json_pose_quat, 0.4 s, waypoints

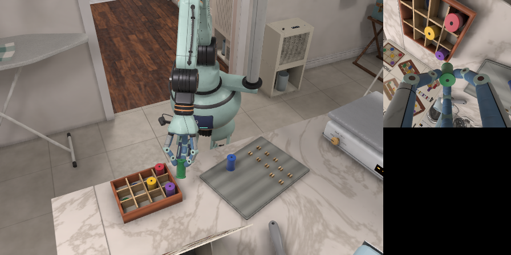R 486 70 130, 50 8 -86, -54 81 -24, 25, tips 0 -20 146, 18 11 147, -17 10 146. Base. Camera 1156 312 882, -72 -22 -65, -28 96 -2
{"arm": {"position": [0.486, 0.070, 0.130], "rotation": [0.259, -0.308, 0.915, -0.046], "gripper": 0.025, "thumb": [0.000, -0.020, 0.146], "index": [0.018, 0.011, 0.147], "middle": [-0.017, 0.010, 0.146]}, "base": [0.000, 0.000, 0.000]}

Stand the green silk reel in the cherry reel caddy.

{"arm": {"position": [0.578, -0.065, 0.130], "rotation": [0.069, -0.365, 0.928, -0.039], "gripper": 0.011, "thumb": [0.000, 0.000, 0.136], "index": [-0.007, -0.005, 0.130], "middle": [0.008, -0.004, 0.130]}}
